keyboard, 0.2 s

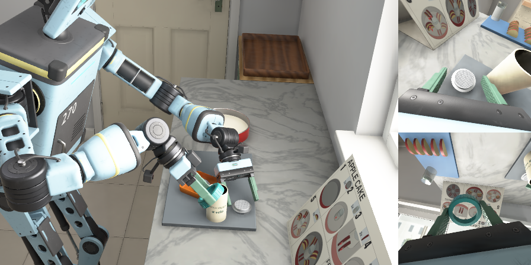R 49 800 1021, 69 69 -23, -4 35 94, 68. L 163 999 1257, 26 58 -78, -95 0 -31, 80. Camera 1045, 2 52 85, 100 -3 0

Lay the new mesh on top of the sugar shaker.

R> x10 L> d1 f4 s1
